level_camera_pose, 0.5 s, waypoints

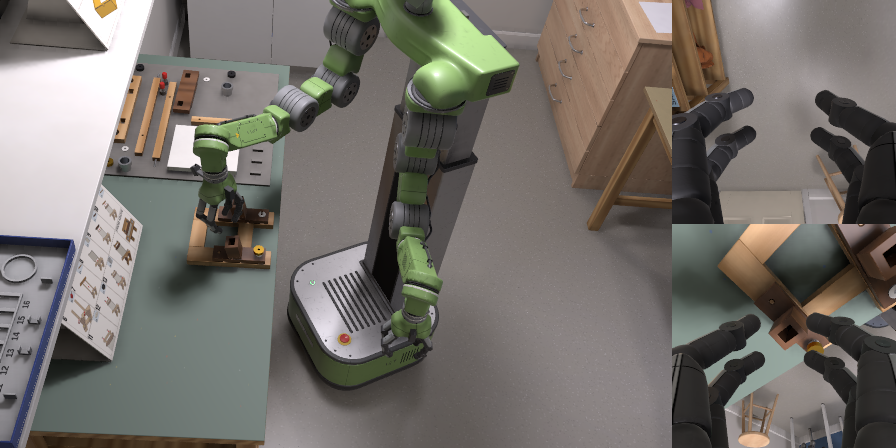R -149 1437 1228, 9 99 -8, 65 0 76, 37, tips 19 -26 146, 18 26 146, -18 26 146, -18 -26 147. L 319 1540 944, 1 100 0, 100 -1 -3, 50, tips 18 33 146, 18 -33 147, -18 -33 147, -18 33 147. Base. Camera 1579, 7 76 65, 100 -10 0
R463859557509599492565500576037t500500500i500500500m500500500r500500500 L580885486501600500600499497050t500500500i500500500m500500500r500500500 B500500500

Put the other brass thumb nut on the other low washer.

R436857578496600495599504515037m500499500r500501500 L580885486501600500600499497051t500501500i500499500m500499500
